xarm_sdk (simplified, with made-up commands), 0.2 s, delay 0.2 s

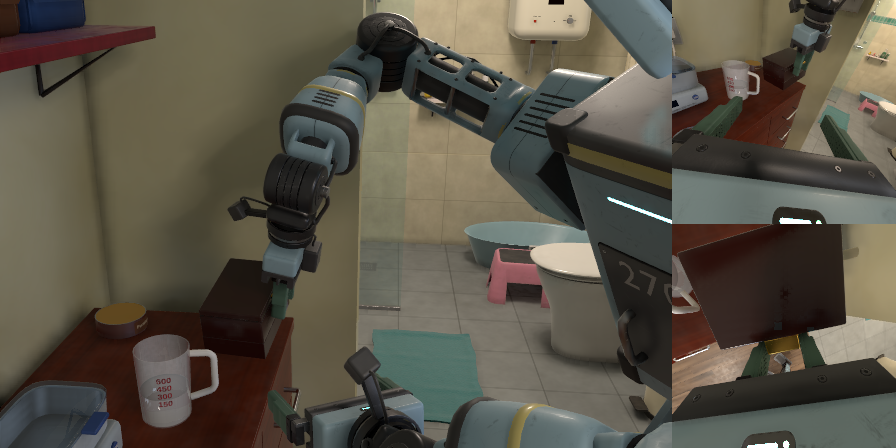R 464 -398 903, 1 -28 -96, -57 -79 23, 37. L 509 -128 919, 2 -98 -18, -100 -1 -4, 110. Camera 765 470 1354, -38 -86 -34, -91 40 1
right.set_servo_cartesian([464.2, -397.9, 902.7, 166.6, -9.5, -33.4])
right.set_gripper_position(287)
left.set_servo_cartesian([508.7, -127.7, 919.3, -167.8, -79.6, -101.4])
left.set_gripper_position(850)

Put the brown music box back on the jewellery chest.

right.set_servo_cartesian([538.8, -462.5, 886.7, 174.0, -10.3, -46.1])
right.set_gripper_position(212)
left.set_servo_cartesian([508.2, -127.6, 919.5, -167.6, -79.6, -101.6])
